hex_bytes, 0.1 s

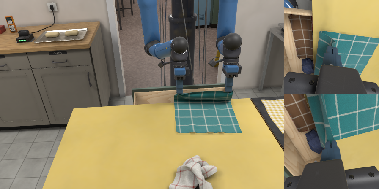R 134 665 1050, -1 98 -19, -7 -19 -98, 2. L 361 656 1026, -2 98 -18, -8 -18 -98, 1. Base. Camera 1547, -4 54 84, 100 7 0

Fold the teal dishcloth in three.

808830845843804803F9680A83784C84C819805FAD800800800
